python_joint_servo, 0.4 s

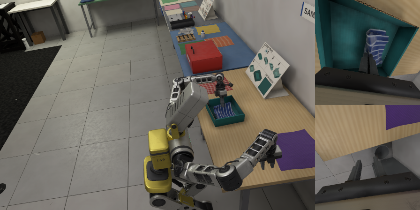R joints 137 43 -124 94 -61 86 -48, 462 -241 943, 9 0 -100, 100 -3 9, 34. L joints 129 76 -121 92 -62 90 19, 411 386 869, 2 -33 -94, 7 -94 33, 3. Torso joints 229. Base. Camera 12 -1025 2006, -4 80 -59, 99 -7 -15
right.servo_j([2.392, 0.759, -2.167, 1.641, -1.065, 1.500, -0.830])
right.gripper.move(0.034)
left.servo_j([2.253, 1.327, -2.116, 1.611, -1.088, 1.577, 0.338])
left.gripper.move(0.003)
torso.move(0.229)
base.move(0.000, 0.000, 0.000)

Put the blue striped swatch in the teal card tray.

left.servo_j([2.175, 1.382, -2.132, 1.534, -1.091, 1.536, 0.191])
left.gripper.move(0.000)
